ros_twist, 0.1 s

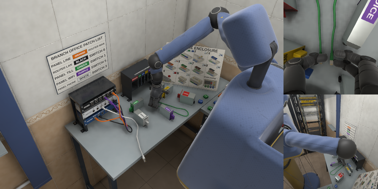R 679 -273 24, 3 -10 -99, -32 94 -11, 15, tips 0 -20 158, 15 18 160, -15 18 160. Base. Camera -125 637 1205, 54 -51 -67, -69 -73 1

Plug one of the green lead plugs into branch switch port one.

twist: {linear: {x: -0.003, y: 0.008, z: -0.041}, angular: {x: 0.00, y: 0.00, z: 0.00}}
gripper: {position: 0.008}
thumb: {thumb_x: 0.000, thumb_y: 0.032, thumb_z: -0.013}
index: {index_x: 0.000, index_y: -0.029, index_z: -0.013}
middle: {middle_x: 0.000, middle_y: -0.031, middle_z: -0.013}
cmd_vel: {linear: {x: 0.000, y: 0.000}, angular: {z: 0.00}}
